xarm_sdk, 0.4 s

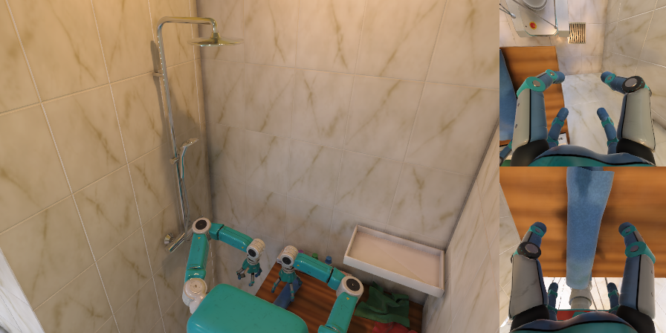R 392 -15 88, 0 1 -100, -71 -71 -1, 126, tips 0 -71 123, 71 0 123, 0 71 123, -71 0 123. L 338 171 120, 1 20 -98, -70 70 14, 72, tips 0 43 123, 43 0 123, 0 -43 123, -42 0 123. Base. Camera -615 -357 1357, 77 42 -49, 47 -88 0
right.set_servo_cartesian([392.4, -14.7, 88.4, -179.6, 0.2, -45.1])
right.set_gripper_position(850)
right.move_thumb(0.0, -71.1, 123.2)
right.move_index(70.6, 0.0, 123.1)
right.move_middle(0.0, 71.0, 123.1)
right.move_ring(-71.1, 0.0, 123.5)
left.set_servo_cartesian([337.9, 170.8, 119.6, 171.8, 8.5, -136.4])
left.set_gripper_position(486)
left.move_thumb(0.0, 42.9, 123.3)
left.move_index(42.7, 0.0, 123.3)
left.move_middle(0.0, -42.7, 123.0)
left.move_ring(-42.5, 0.0, 122.7)
base.move(0.0, 0.0, 0.0)

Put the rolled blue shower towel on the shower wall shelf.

right.set_servo_cartesian([391.5, -13.9, 60.1, -179.6, 0.3, -49.3])
right.move_thumb(0.0, -71.0, 123.3)
right.move_index(71.1, 0.0, 123.7)
right.move_middle(0.0, 70.3, 123.2)
left.set_servo_cartesian([337.8, 170.5, 119.5, 171.7, 8.5, -136.4])
left.move_thumb(0.0, 42.6, 123.4)
left.move_index(43.4, 0.0, 123.3)
left.move_middle(0.0, -43.0, 123.0)
left.move_ring(-42.8, 0.0, 122.7)
